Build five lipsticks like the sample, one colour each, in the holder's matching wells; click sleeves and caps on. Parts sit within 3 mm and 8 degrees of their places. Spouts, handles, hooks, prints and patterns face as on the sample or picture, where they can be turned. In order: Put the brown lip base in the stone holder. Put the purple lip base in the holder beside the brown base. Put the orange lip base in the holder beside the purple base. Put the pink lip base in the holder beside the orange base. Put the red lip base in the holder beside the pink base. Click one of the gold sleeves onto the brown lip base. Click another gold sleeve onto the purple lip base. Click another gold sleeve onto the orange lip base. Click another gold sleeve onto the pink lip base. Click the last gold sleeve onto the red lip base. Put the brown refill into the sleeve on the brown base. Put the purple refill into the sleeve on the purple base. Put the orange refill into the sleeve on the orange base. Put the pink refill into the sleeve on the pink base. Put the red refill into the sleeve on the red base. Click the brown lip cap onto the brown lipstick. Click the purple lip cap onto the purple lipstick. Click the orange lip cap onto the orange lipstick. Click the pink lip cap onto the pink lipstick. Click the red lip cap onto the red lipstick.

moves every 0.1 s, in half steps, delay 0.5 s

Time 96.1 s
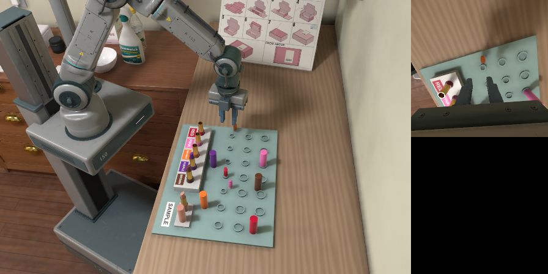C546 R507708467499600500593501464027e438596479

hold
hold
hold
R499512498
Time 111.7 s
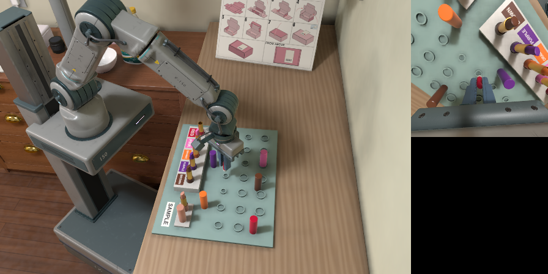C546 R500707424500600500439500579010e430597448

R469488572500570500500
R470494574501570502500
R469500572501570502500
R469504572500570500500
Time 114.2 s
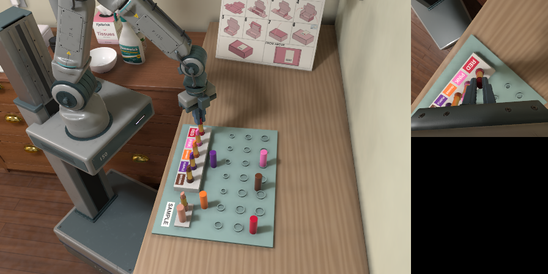C546 R482705465500600500581500558010e418586473

hold
hold
R500496500
R502478499
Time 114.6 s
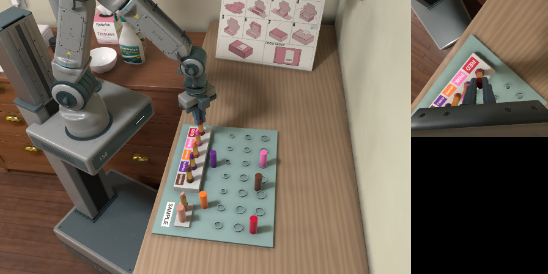C546 R482705465500600500581500558012e418586473

R503458496
R513438482
R525432463
R543452442501498502500
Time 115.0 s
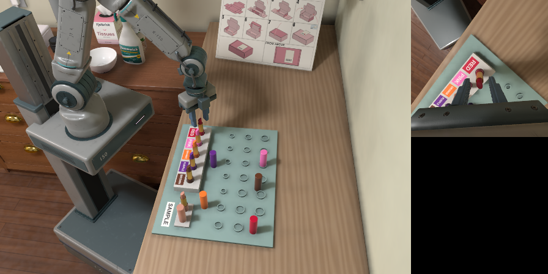C546 R482705465500600500581500558036e418586473

R555482426
R560506419500498500500
R560518419500498500500
R560522422
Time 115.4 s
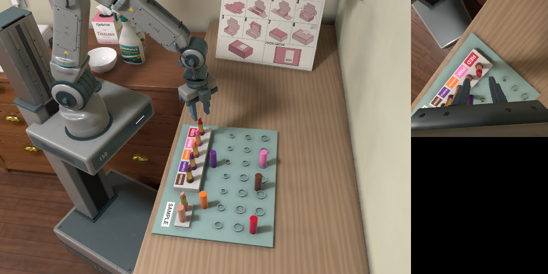C546 R484693461501600500581500558036e413584473

R560524422500498500500
R559522420
R559522420499498498500
R560524422499498498500
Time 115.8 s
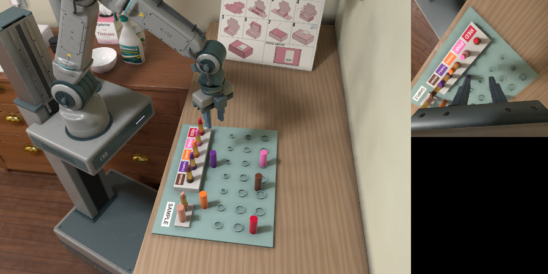C546 R497692445500600500580500560036e425589466

R558526422
R551524431500498500500
R542522440
R531518460499498498500
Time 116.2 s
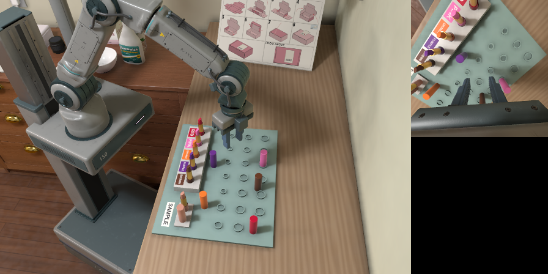C546 R510697428500600500579500561036e438599457

R520516473
R509508488
hold
hold
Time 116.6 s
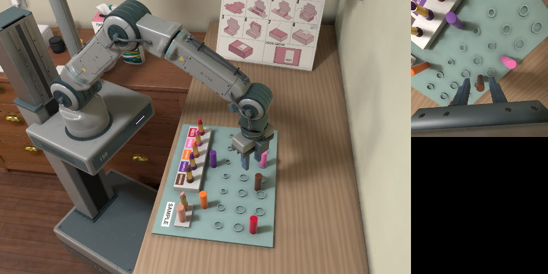C546 R521702413499600501578500562036e448611448

hold
R498512501
R499522503
R499528503
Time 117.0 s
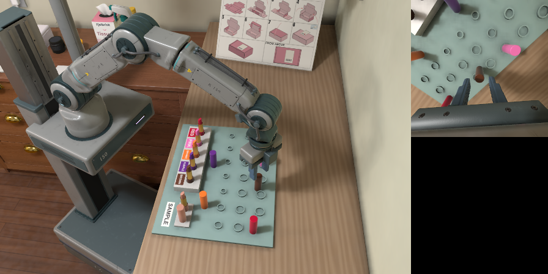C546 R524705410500600500578500562036e450615446

R500526500
R500520500
R500512500
hold
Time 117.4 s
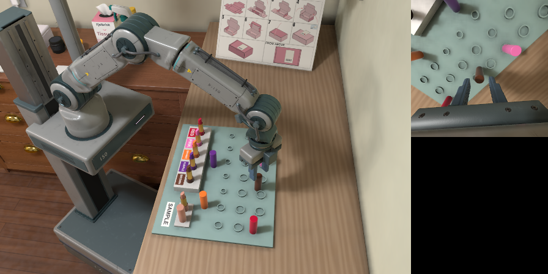C546 R524707410500600500578500562036e451615446

hold
hold
R500500500500500500463
hold
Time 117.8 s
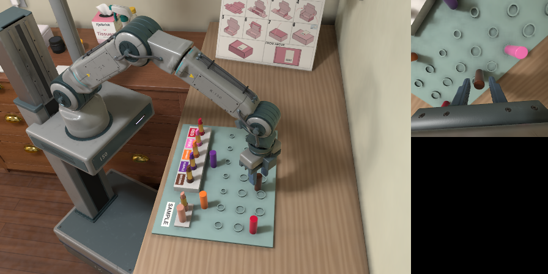C546 R524711410500600500578500562036e452617445

hold
hold
R496490500
R489470501
R470452503
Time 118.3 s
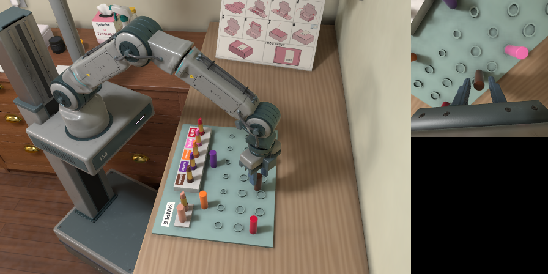C546 R524711410500600500578500562019e452617445

R440444508
R419442510
R409446513
R409450513
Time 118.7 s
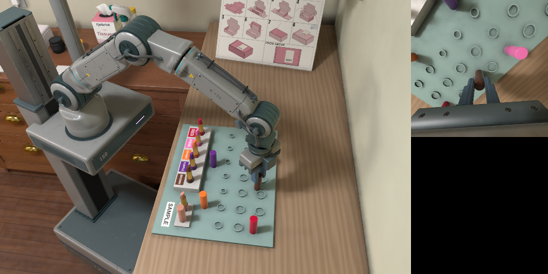C546 R523709410500600500578500562019e451615446

R409452513500500500500
R407454513
R405456514
R411464513
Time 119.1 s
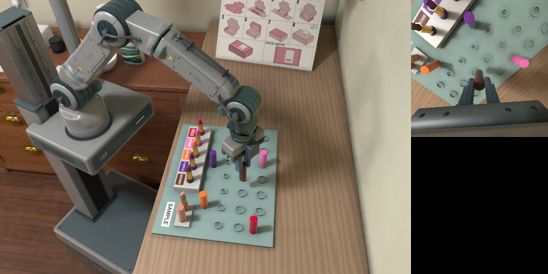C546 R508697412501600500578500562019e437601450

R419476510
R439492509
R462510505
R483516502
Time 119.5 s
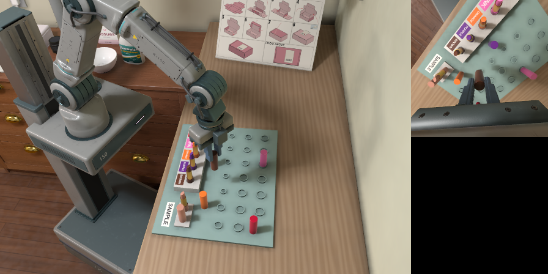C546 R488687415501600500578499562019e420589457

hold
hold
R500500500
hold
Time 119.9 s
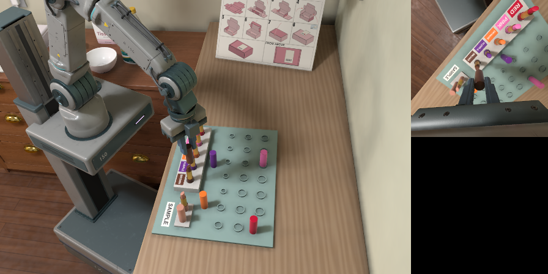C546 R474685417501600500578499562019e410585461

R500506500
R502518499
R502530499
R500534500
R500530500
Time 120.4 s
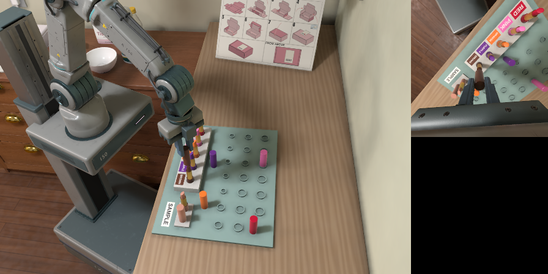C546 R473686417501600500578500562019e411585461

R500524500
R500516500
hold
hold
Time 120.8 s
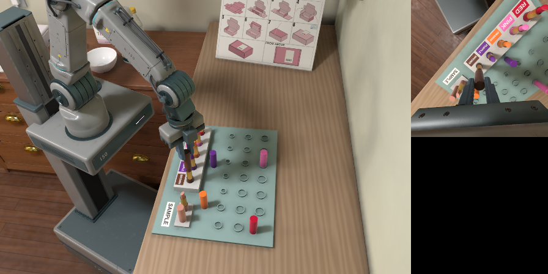C546 R474692417500600500578500562019e413586459

hold
R500516500
R500534500
R500538500502500499500
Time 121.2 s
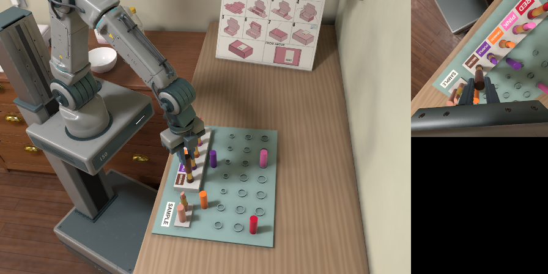C546 R474695417501600500578500562019e414587458

R500532500
R498526501
R500522500
R500522500
R500528500
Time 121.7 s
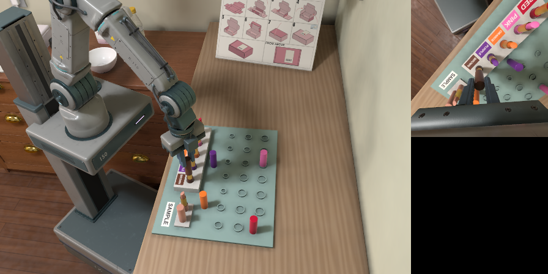C546 R474700417501600500578500562019e417588457

hold
R500528500
hold
hold
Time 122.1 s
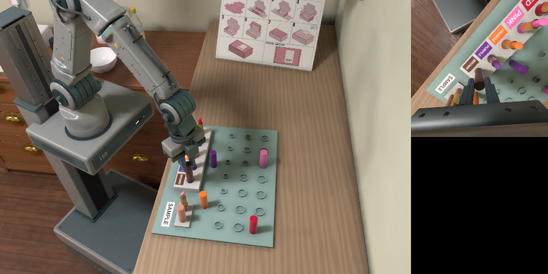C546 R474703417501600500578499562019e418589455

R500520500
R500512500
R500506500
R500500500
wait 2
R500500500500500500517
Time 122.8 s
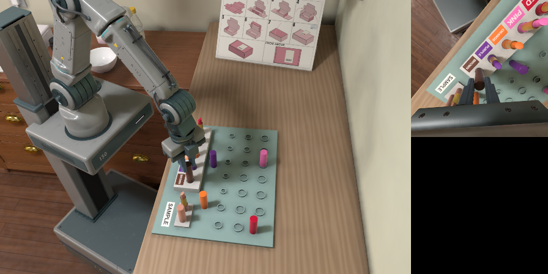C546 R474703416501600500578499562019e418589456

hold
hold
hold
R500496500
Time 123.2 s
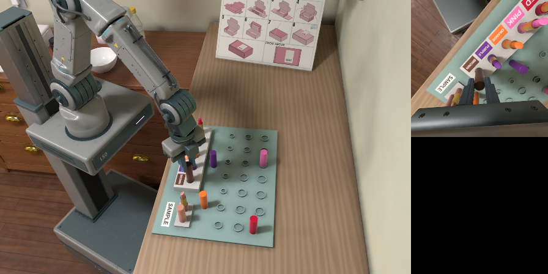C546 R474703416501600501578499562019e418589456

R500482500
R501462502
R507438508
R516430516
R534458534498500501500
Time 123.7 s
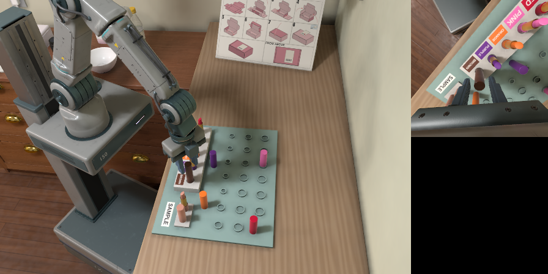C546 R474703416501600501578499562036e418589456

R551498547
R558532552
R554548548
R543552540
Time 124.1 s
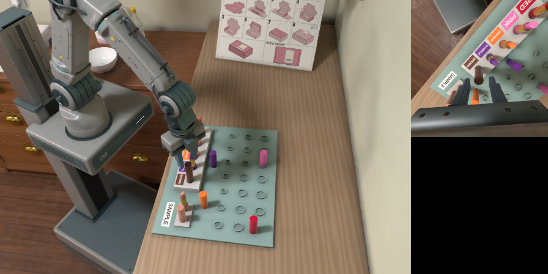C546 R475693417501600500578499562036e413586460

R532548533500500500500
R521538521
R511528512
R505516504500500500500
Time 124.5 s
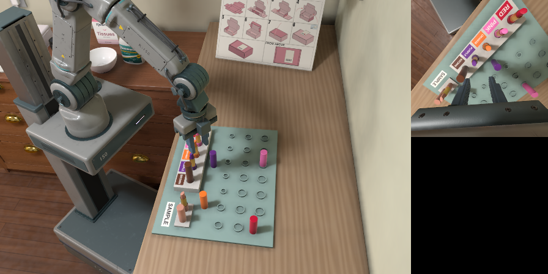C546 R485694427500600500578500562036e420588461

hold
hold
hold
R499510498
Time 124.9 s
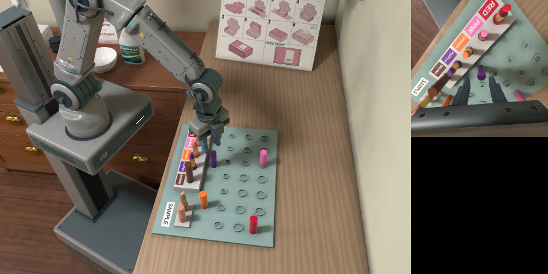C546 R491703433500600500578500562036e427591460

R499522498
R499528498
R499528498
R499520498
R500512500
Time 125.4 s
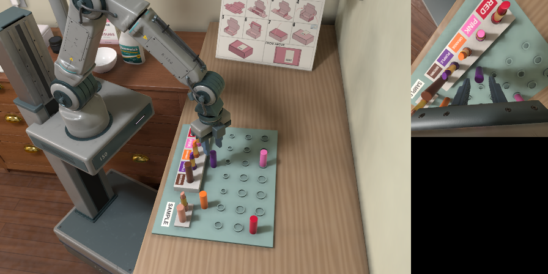C546 R492705434500600500578500562036e428592460

R500506500
hold
hold
hold
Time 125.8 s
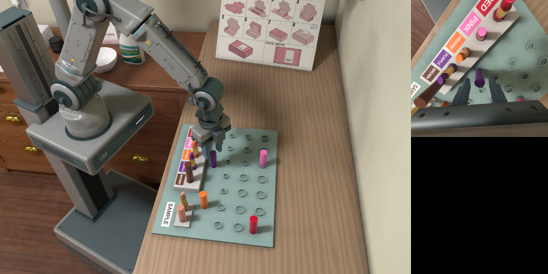C546 R491711433500600500578500562036e431594459

R500498500500500500463
hold
hold
hold
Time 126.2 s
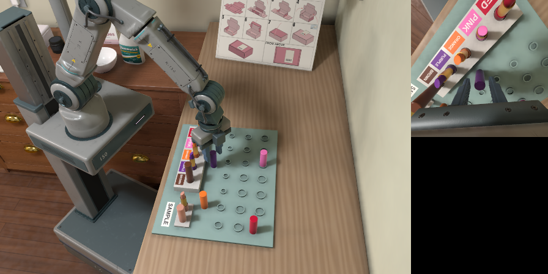C546 R491712433500600500578500562036e431594459

R500488500
R500468500
R497442499
R492416498
R480404493
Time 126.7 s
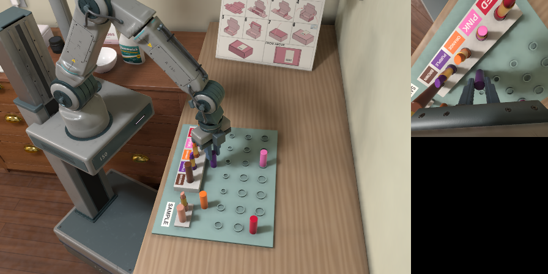C546 R491711433500600500578500562019e431594459

R464406488
R450428484
R439458481
R445488483
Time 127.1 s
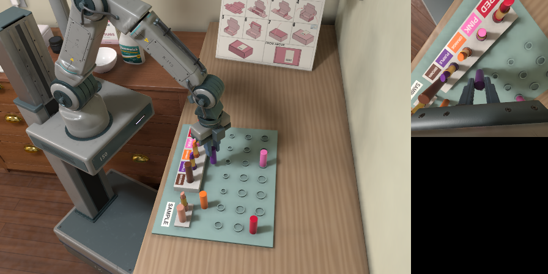C546 R491703433500600500578500563019e425590461

R464510488
R483516494500500500500
hold
hold
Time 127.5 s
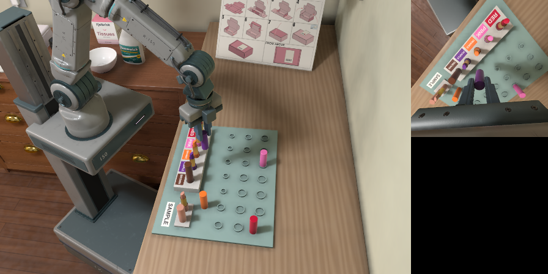C546 R483685431501600499578500563019e411584465

hold
hold
R500512500
R498526501499500503500
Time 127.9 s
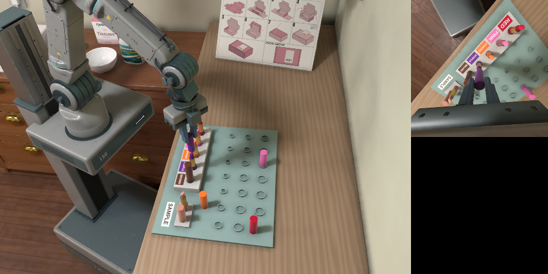C546 R476686428500600500578500562019e409584465

R500534500
R500532500
R498528501
R500522500
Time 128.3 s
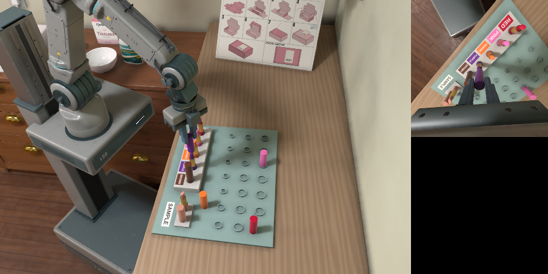C546 R476687428501600500578500562019e409584465

R500512500
hold
hold
hold
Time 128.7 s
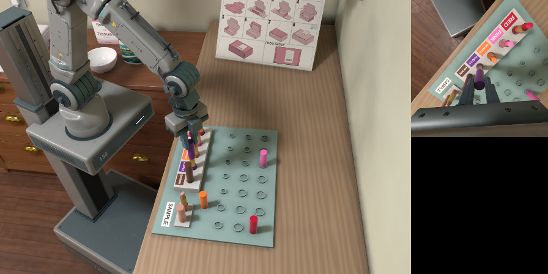C546 R476694428499600499578501562019e413585463

R500516500
R500532500
R502538499
R500532500
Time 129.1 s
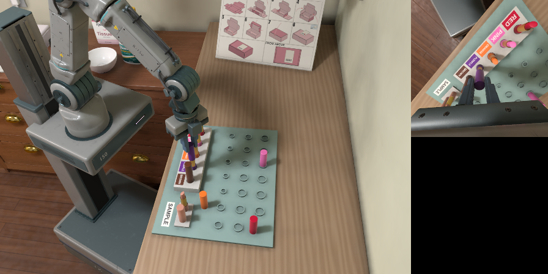C546 R476695428499600499578501562019e414585463

R500526500
R500522500
R500524500
R500528500
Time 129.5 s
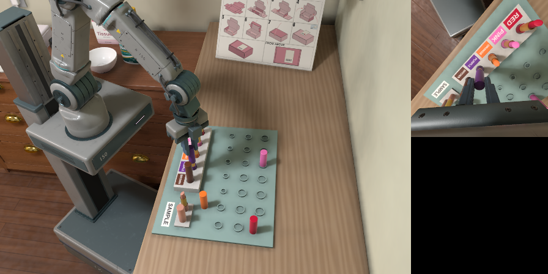C546 R476701428499600499578501562019e416587461

hold
hold
R499520498
R499512498
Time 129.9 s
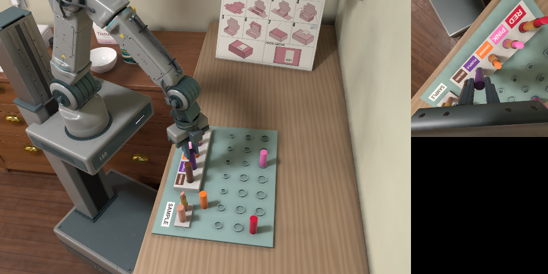C546 R476703428500600499578501562019e418587461

R499506498
R498502501
R498500501
hold
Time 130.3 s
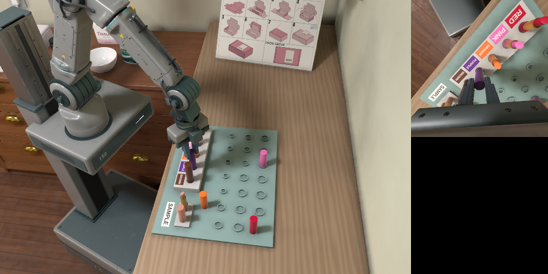C546 R476703428500600499578501562019e418587461

hold
hold
R500500500500500500517
hold
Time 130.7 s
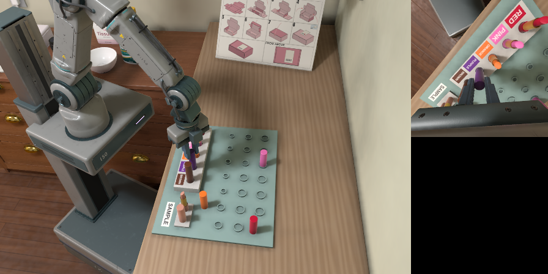C546 R476703428500600499578501562019e418587461

hold
hold
R499488498
R499468498
R501442490
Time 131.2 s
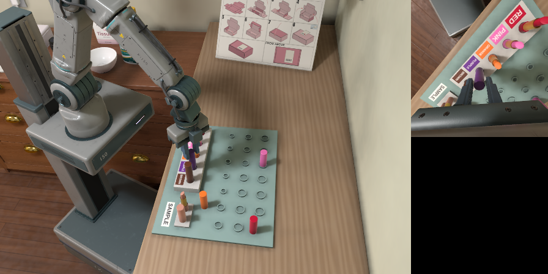C546 R476703428500600499578501562036e418587461

R507422476
R513438449
R518484424
R523528410
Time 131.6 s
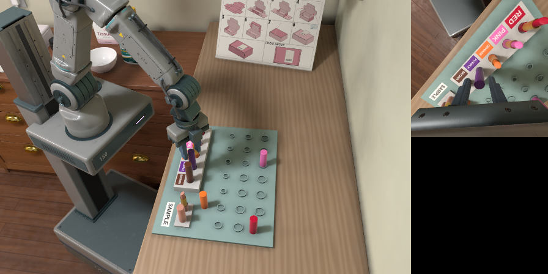C546 R476700428500600499578501562036e416586462

R523552410502500499500
R519556419
R516552430
R512544448
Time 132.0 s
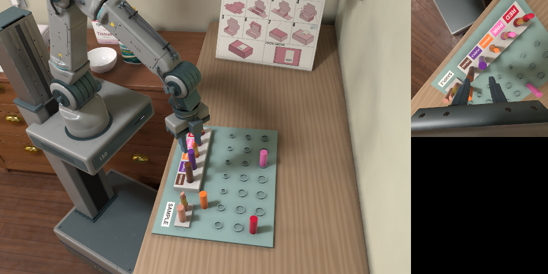C546 R478689418500600499578501562036e415586460

R509532467
R504520482
hold
hold
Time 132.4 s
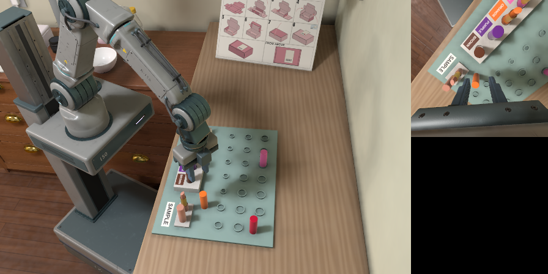C546 R483700401500600500578500562036e425594448

hold
hold
R502512499
R503522501
